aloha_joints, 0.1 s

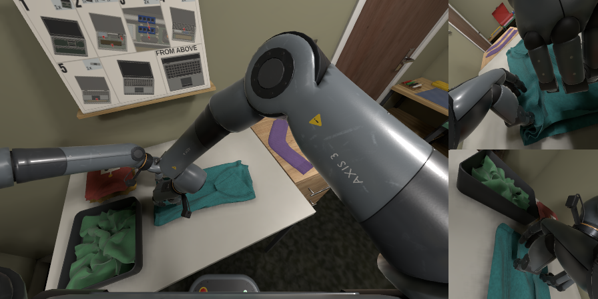R joints 117 1 -123 87 -135 3 -106, 390 198 47, 13 0 -99, 6 100 1, 36, tips 17 20 124, 26 73 125, 6 73 125, -15 73 121. L joints 62 76 -91 107 116 -26 -54, 499 222 20, 1 -2 -100, -32 95 -2, 49, tips 18 -14 123, 26 -78 124, 6 -79 124, -15 -74 121. Torso joints 737. Base. Head 0 49. Camera 128 0 639, 66 0 -75, 0 -100 0
[1.076, 1.335, -1.589, 1.869, 2.029, -0.462, -0.934, 0.51, 0.018, -0.014, 0.123, 0.026, -0.078, 0.124, 0.006, -0.079, 0.124, -0.015, -0.074, 0.121, 2.049, 0.023, -2.141, 1.525, -2.352, 0.057, -1.846, 0.37, 0.017, 0.020, 0.124, 0.026, 0.073, 0.125, 0.006, 0.073, 0.125, -0.015, 0.073, 0.121, 0.737, 0.000, 0.000, 0.000, 0.000, 0.849]

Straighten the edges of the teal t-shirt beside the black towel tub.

[1.063, 1.321, -1.565, 1.844, 2.053, -0.493, -0.980, 0.50, 0.017, -0.014, 0.123, 0.027, -0.078, 0.124, 0.006, -0.079, 0.124, -0.015, -0.073, 0.120, 2.052, 0.036, -2.115, 1.559, -2.312, 0.120, -1.825, 0.38, 0.017, 0.020, 0.124, 0.026, 0.073, 0.124, 0.006, 0.073, 0.125, -0.015, 0.072, 0.121, 0.737, 0.000, 0.000, 0.000, 0.001, 0.849]
